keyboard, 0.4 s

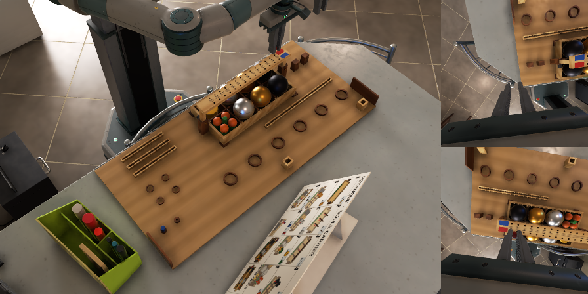R 176 1086 1056, -1 100 0, -76 0 -65, 12. L 346 1084 1242, 0 100 -1, -76 -1 -64, 21. Base. Camera 2181, 0 85 53, 100 0 0

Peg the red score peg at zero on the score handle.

R> d3 f11 w5 x12 L> d8 f8 w6
